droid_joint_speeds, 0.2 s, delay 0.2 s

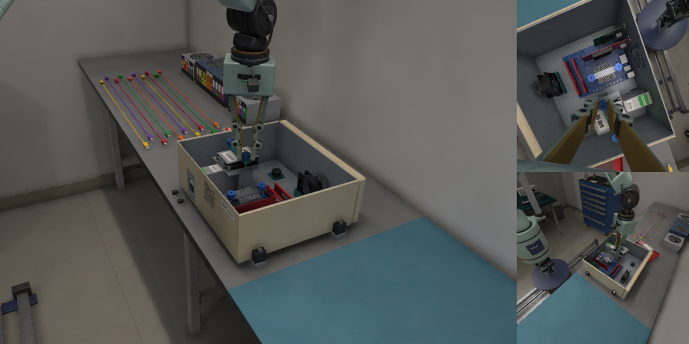R joints -24 42 97 0 42 -36, 772 326 966, -1 -1 -100, -87 50 0, 21. Torso joints 149. Base. Camera 282 -554 1512, 44 73 -52, 87 -49 5

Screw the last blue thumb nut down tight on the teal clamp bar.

[0.00, 0.00, 0.01, -0.01, -0.03, 1.53, 0.92, 0.000, 0.000, 0.000, 0.00]
